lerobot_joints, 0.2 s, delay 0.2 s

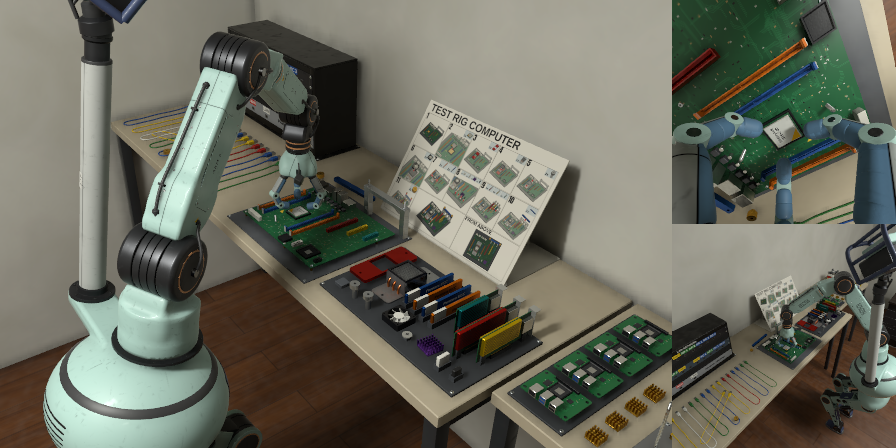R joints -31 24 97 -6 51 -84, 413 260 38, -4 0 -100, -47 88 2, 49, tips 0 -34 134, 27 16 132, -28 16 132. Torso joints 156. Base. Camera -385 -991 891, 50 69 -52, 81 -59 0
{"j1.pos": -31.0, "j2.pos": 24.2, "j3.pos": 96.6, "j4.pos": -6.1, "j5.pos": 51.4, "j6.pos": -83.6, "grip.pos": 35, "thumb_x.pos": 0.0, "thumb_y.pos": -33.7, "thumb_z.pos": 133.5, "index_x.pos": 27.2, "index_y.pos": 15.9, "index_z.pos": 132.3, "middle_x.pos": -28.4, "middle_y.pos": 16.3, "middle_z.pos": 132.5, "t1.pos": 156.2, "forward.pos": 0.0, "left.pos": 0.0, "turn_left.pos": 0.0}

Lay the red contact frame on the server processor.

{"j1.pos": -30.9, "j2.pos": 21.6, "j3.pos": 98.4, "j4.pos": -7.6, "j5.pos": 50.6, "j6.pos": -82.8, "grip.pos": 34, "thumb_x.pos": 0.0, "thumb_y.pos": -31.8, "thumb_z.pos": 132.9, "index_x.pos": 27.0, "index_y.pos": 16.0, "index_z.pos": 132.0, "middle_x.pos": -28.7, "middle_y.pos": 16.4, "middle_z.pos": 132.6, "t1.pos": 156.2, "forward.pos": -0.2, "left.pos": 0.2, "turn_left.pos": 0.0}
